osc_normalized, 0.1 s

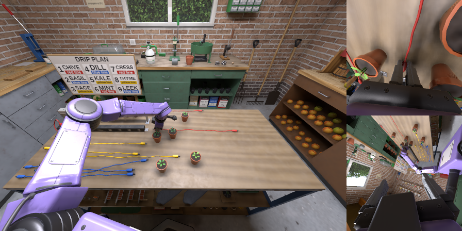R 310 -367 561, 37 78 -51, -89 14 -44, 94. L 606 262 18, 13 30 -94, -95 -23 -21, 14. Base. Head 15 42. Camera 130 21 606, 72 19 -67, 26 -97 0

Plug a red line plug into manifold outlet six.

[0.000, 0.000, 0.000, 0.000, 0.000, 0.000, -1.00, -0.017, 0.032, 0.094, -0.054, -0.045, -0.015, 1.00, 0.000, 0.000, 0.000, 0.000, 0.000]
